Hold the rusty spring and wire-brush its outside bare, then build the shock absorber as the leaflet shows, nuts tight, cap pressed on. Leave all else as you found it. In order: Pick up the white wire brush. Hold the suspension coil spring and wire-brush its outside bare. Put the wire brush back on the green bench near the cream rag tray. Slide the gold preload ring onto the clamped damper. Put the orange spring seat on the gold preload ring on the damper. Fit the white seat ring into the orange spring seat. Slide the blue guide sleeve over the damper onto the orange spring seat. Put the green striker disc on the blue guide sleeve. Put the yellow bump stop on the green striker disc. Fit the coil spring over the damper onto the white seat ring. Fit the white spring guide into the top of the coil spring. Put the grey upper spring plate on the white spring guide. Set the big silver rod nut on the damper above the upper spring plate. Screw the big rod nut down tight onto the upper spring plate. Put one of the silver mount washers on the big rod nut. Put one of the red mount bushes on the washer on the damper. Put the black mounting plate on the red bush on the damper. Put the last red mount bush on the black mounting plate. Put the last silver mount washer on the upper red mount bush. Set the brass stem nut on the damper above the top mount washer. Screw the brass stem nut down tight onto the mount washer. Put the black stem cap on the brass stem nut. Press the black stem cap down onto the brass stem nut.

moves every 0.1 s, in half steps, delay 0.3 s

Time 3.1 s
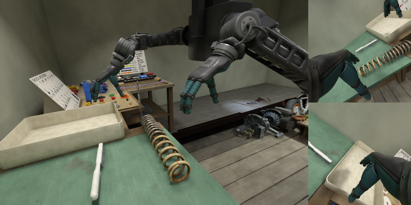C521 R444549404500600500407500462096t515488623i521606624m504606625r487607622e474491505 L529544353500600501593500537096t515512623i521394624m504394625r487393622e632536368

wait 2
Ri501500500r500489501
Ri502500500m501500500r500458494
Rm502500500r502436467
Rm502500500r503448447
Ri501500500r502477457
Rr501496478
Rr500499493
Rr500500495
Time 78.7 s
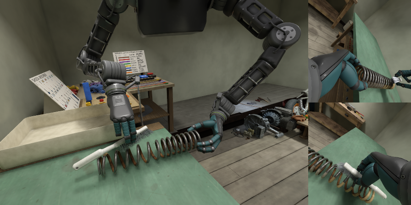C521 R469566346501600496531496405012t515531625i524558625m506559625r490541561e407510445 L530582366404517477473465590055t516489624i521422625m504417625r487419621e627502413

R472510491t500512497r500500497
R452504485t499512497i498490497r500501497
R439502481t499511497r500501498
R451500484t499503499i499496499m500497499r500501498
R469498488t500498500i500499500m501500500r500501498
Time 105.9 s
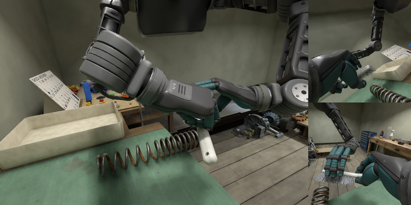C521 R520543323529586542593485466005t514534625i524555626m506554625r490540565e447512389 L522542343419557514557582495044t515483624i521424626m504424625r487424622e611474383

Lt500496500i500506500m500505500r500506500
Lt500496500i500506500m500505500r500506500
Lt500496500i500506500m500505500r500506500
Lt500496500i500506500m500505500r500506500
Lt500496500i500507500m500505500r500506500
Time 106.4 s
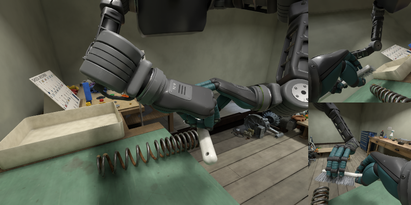C521 R520543323529586542593485466005t514534625i524555626m506554625r490540565e446512389 L522542343419557514557582495027t515476624i521434626m504432625r487434622e611474383

Lt500495500i500507500m500505500r500506500
Lt500495500i500501499m500505500r500506500
Lt500495500m500505500r500506499
Lt500500499m500505500r500501499
Lt500497500i500501500m500501500r501503499
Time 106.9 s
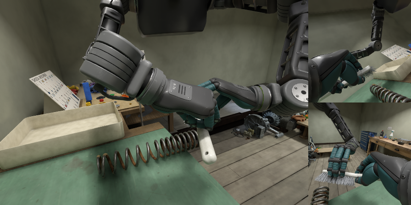C521 R520543323529586542593485466005t514534625i524555626m506554625r490540565e446512389 L522542343419557514557582495014t515470625i521442626m504440625r487442622e611474383

Lt501487496i500507498m500503498r501504498
Lt502476492i499513496m500505497
Lt503470488i499516494m501508496r501506497
hold
Lm501509496
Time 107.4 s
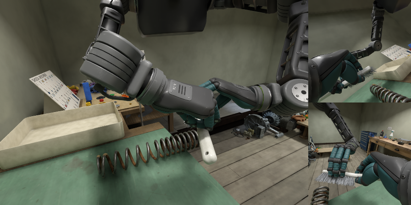C521 R520543323529586542593485466005t514534625i524555626m506554625r490540565e446512389 L522542343419557514557582495011t515468625i521443625m504442626r487443623e611474383

Li499516493
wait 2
R499500496t501502500i500499500
R499500493t500501500i500499500
R499498490t500498500i500502500m500502500
R497500491t500495500i500504500m500504500
R499500496t500490500i501511499m500512500
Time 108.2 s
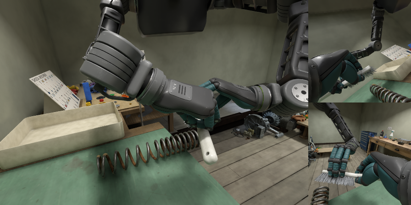C521 R520543322529586542593485466006t515534625i524555626m506554625r490540565e447512388 L522542343419557514557582495009t515467624i521443625m505443625r488443622e611474383

Rt500483499i500521498m500520498r500500501
Rt500487499i499518499m499524498
Ri499511500m499514499 Lr500503499
Rt501498500m500503501
Rm500496501
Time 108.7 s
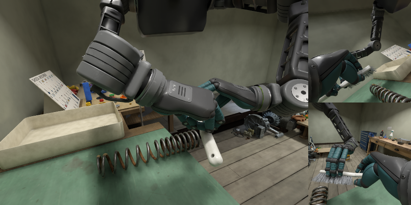C521 R520543321529586542593485466034t514521625i524571625m507571625r490540565e447511388 L522542343419558514557582495009t517467624i521443625m505444625r488445621e611474383

Ri500499500
R499498499m500498500
R496488493
R493476487
R486462480
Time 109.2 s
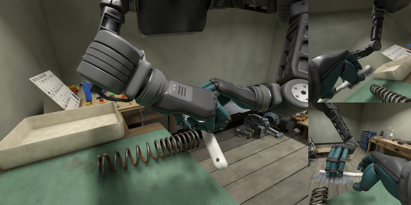C521 R520543321529586542593485466045t515517625i524577626m506577625r490540566e447511388 L522542343419557514557582495008t517467624i521443625m505444625r487445622e611474383

R480450474
R473446473499496501500 Lt500472488i499517493
R464450474496492501500
R442470484487478501500
R421492496480464503500 L500500500
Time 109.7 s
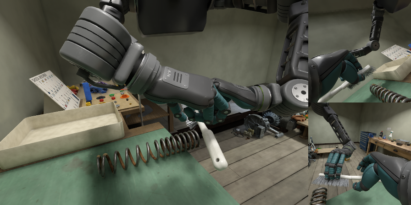C521 R516534316529586542593485466044t515517625i524576625m506577625r490540566e446506383 L522542343419557514557582495008t517467624i521443625m505444625r487445622e611474383

R412516502475456503500
R415536502472452503500
R426554502470450504500
R439564504470448504500
R452570505470448504500
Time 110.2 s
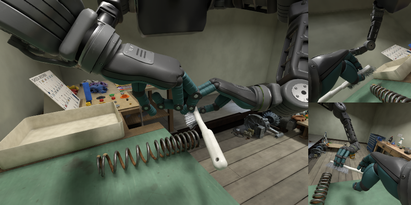C521 R497531314516593533599484497044t515517625i524576625m506577625r490540566e439500379 L522542343419557514557582495008t517467624i522443625m505444625r487445622e611474383

R458570505470450504500
R465564504473456504500 Lt499472488
R472554503477462503500
R482538501483474503500
R490524501490484501500
